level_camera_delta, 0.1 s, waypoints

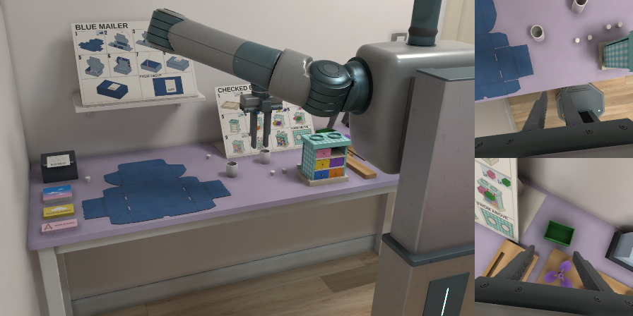R 451 673 1968, -22 93 29, 76 -3 65, 90. L 81 563 1434, 0 100 2, 95 0 32, 30. Base. Camera 762, 1 39 92, 100 -1 0

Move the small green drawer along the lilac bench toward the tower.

R480530533504519506500 L445487492506500503500 B500501500
